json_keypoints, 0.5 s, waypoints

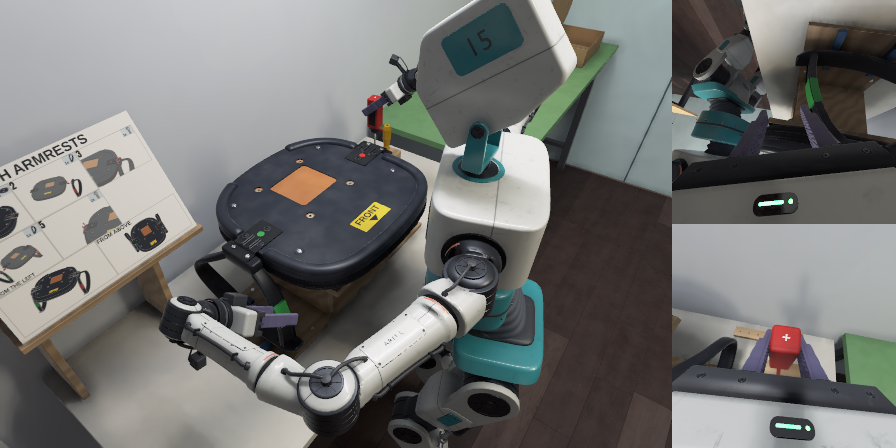R 447 -596 300, 71 -21 -67, -28 -96 1, 42. L 420 263 242, -36 -66 -66, 93 -22 -28, 60. Base. Camera 86 816 1057, 25 -71 -66, -95 -31 -3
{"right": {"points": [361.7, -571.1, 380.6, 455.3, -566.7, 299.4, 437.9, -626.1, 299.8]}, "left": {"points": [462.3, 342.6, 321.0, 457.2, 254.1, 230.6, 382.2, 272.1, 253.0]}, "base": [0.0, 0.0, 0.000]}

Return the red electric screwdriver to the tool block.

{"right": {"points": [360.3, -579.1, 372.0, 452.8, -580.6, 291.4, 437.8, -630.0, 291.5]}, "left": {"points": [462.2, 342.7, 320.9, 457.0, 254.3, 230.5, 382.0, 272.3, 252.9]}, "base": [0.0, -0.1, 0.000]}
